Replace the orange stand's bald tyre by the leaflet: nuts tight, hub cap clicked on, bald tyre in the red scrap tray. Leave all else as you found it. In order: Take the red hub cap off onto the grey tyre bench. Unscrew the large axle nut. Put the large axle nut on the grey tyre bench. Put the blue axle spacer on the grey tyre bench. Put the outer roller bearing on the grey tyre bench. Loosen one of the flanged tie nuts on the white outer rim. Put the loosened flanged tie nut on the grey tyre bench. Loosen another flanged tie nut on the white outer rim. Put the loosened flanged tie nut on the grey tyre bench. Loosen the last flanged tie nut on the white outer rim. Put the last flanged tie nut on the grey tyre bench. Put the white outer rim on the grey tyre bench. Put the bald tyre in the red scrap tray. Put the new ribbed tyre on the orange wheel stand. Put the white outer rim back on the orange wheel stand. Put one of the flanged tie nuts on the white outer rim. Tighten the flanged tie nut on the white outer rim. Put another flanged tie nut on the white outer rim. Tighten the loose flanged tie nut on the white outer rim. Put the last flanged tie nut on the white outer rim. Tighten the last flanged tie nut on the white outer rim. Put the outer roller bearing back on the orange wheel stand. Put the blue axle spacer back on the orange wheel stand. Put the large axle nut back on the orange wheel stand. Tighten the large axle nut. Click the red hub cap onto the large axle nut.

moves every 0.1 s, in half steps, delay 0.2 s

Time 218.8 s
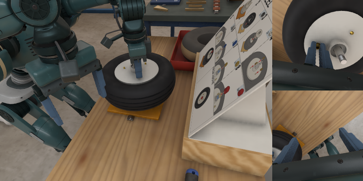C540 R462571323500600500426500433097e390530306 L492594381500600500509500600009e477547455

L500500500500524500500
L500500500500482500500e498490499
L500500500500452500500
L500500500500420500500
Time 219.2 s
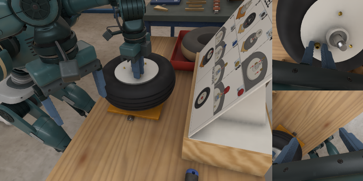C540 R462571323500600500426500433097e390530306 L493594381500600500548500588018e477547455

L500500500500398500500
L500500500500386500500
L498500499500384500500
L498500499500384500500
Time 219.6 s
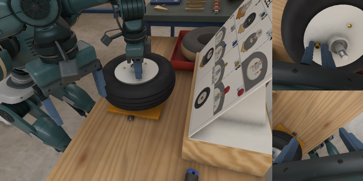C540 R462571323500600500426500433097e390530306 L493594382500600500498500600018e477545455

L500500500500384500500
L502498501500384500500
L500498500500382500500
L500500500500384500500
